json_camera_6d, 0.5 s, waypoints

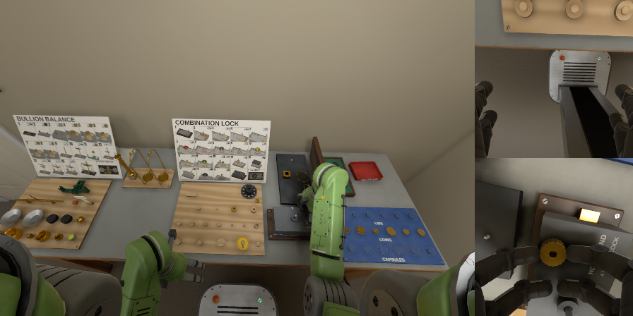R 271 213 769, 0 61 79, 19 78 -60, 23, tips 19 -20 131, 18 19 132, -18 10 128, -18 -9 128. L -183 353 602, 0 61 79, 100 2 -1, 126, tips 18 74 147, 18 -74 147, -18 -74 147, -18 74 147. Base. Camera 813, 0 -61 -79
{"right": {"position": [0.271, 0.213, 0.769], "rotation": [0.982, -0.150, 0.114, 0.189, 0.778, -0.599], "gripper": 0.023, "thumb": [0.019, -0.020, 0.131], "index": [0.018, 0.019, 0.132], "middle": [-0.018, 0.010, 0.128], "ring": [-0.018, -0.009, 0.128]}, "left": {"position": [-0.183, 0.353, 0.602], "rotation": [0.025, -0.792, 0.610, 1.000, 0.020, -0.015], "gripper": 0.126, "thumb": [0.018, 0.074, 0.147], "index": [0.018, -0.074, 0.147], "middle": [-0.018, -0.074, 0.147], "ring": [-0.018, 0.074, 0.147]}, "base": [0.000, 0.000, 0.000]}

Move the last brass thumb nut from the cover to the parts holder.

{"right": {"position": [0.277, 0.192, 0.769], "rotation": [0.700, 0.566, -0.436, -0.714, 0.556, -0.425], "gripper": 0.033, "thumb": [0.019, -0.024, 0.131], "index": [0.018, 0.024, 0.131], "middle": [-0.018, 0.023, 0.130], "ring": [-0.018, -0.023, 0.130]}, "left": {"position": [-0.183, 0.353, 0.602], "rotation": [0.025, -0.792, 0.611, 1.000, 0.019, -0.015], "gripper": 0.126, "thumb": [0.018, 0.074, 0.147], "index": [0.018, -0.074, 0.147], "middle": [-0.018, -0.074, 0.147], "ring": [-0.018, 0.074, 0.147]}, "base": [0.000, 0.000, 0.000]}
